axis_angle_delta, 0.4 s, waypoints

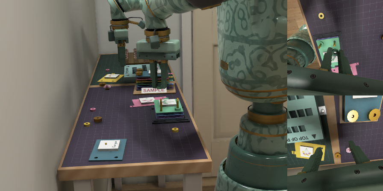R 443 -293 95, 1 1 -100, 3 100 1, 66. L 384 114 109, -1 0 -100, 87 -50 0, 16. Base. Camera 589 1147 406, -15 -94 -30, -98 17 -5

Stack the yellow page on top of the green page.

right position: 2.9 -11.2 -1.8; rotation: 0.00 0.00 -1.00 19.9
left position: 0.0 0.0 0.0; gripper: 1.2
base: 0.0 0.0 0.0
